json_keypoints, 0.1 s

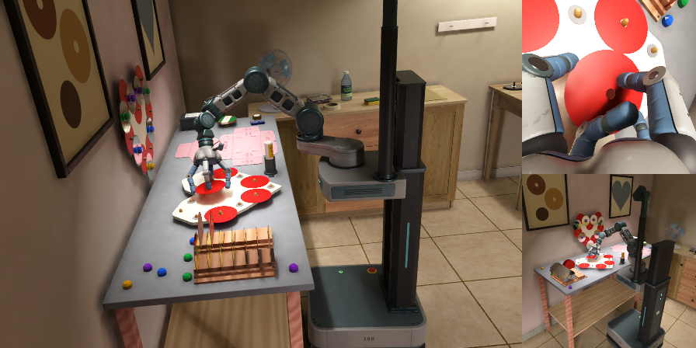R 597 151 65, -9 59 -81, 100 7 -6, 112, tips 0 -66 157, 29 0 157, 0 65 158, 24 0 98. Base. Camera 240 1659 793, 9 -91 -41, -99 -6 -9
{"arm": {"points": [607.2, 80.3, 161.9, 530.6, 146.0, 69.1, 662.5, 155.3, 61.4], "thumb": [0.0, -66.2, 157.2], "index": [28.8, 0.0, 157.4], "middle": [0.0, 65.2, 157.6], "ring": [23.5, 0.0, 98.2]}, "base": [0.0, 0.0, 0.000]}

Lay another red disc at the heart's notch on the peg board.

{"arm": {"points": [629.2, 55.2, 156.2, 555.7, 115.8, 62.5, 672.2, 126.8, 51.9], "thumb": [0.0, -61.4, 157.4], "index": [29.0, 0.0, 157.5], "middle": [0.0, 58.4, 157.6], "ring": [23.4, 0.0, 98.2]}}
